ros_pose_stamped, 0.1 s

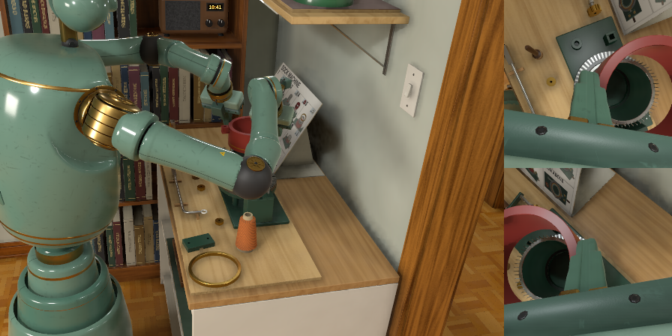R 584 -193 254, 55 34 -76, 54 -84 2, 0. L 501 -63 253, 40 29 -87, 56 -83 -1, 0. Base. Camera -321 -1240 882, 54 69 -48, 80 -59 6
right_pose: {position: {x: 0.5837, y: -0.1926, z: 0.2542}, orientation: {x: -0.900, y: -0.269, z: -0.331, w: 0.089}}
right_gripper: {position: 0.0000}
left_pose: {position: {x: 0.5006, y: -0.0626, z: 0.2527}, orientation: {x: -0.925, y: -0.279, z: -0.243, w: 0.081}}
left_gripper: {position: 0.0000}
base: {forward: 0.0000, left: 0.0000, turn_left: 0.000}

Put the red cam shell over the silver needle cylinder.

right_pose: {position: {x: 0.5788, y: -0.1862, z: 0.2565}, orientation: {x: -0.898, y: -0.273, z: -0.329, w: 0.100}}
left_pose: {position: {x: 0.5015, y: -0.0659, z: 0.2547}, orientation: {x: -0.925, y: -0.279, z: -0.248, w: 0.075}}
